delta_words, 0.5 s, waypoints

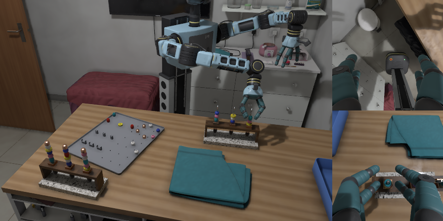R 376 651 1028, -13 76 -64, -98 0 19, 29, tips 19 -23 131, 19 22 131, -19 23 131, -19 -23 132. L 624 518 1343, 0 100 0, -78 0 -62, 112, tips 19 66 131, 19 -66 131, -19 -66 131, -19 66 131. Base. Camera 1657, 0 52 86, 100 0 0

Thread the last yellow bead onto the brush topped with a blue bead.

R left 35 up 5 away 80 cw 4 open 1t500500500i500501500m500500500r500499500 L right 1 away 1 tipaway 0 B500500500
